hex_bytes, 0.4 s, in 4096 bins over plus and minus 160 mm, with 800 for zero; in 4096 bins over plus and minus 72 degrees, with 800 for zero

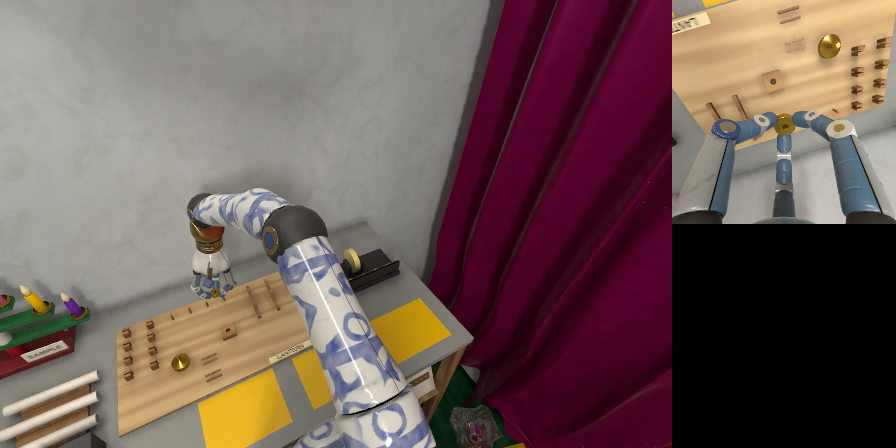R -315 693 549, -12 99 -10, -95 -9 30, 20, tips 0 -17 147, 16 10 147, -15 9 146. Base. Camera 857, 0 65 76, 100 0 0

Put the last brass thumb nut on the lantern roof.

A3F8E16FC839826630F7D800800800800800800800800800800800800
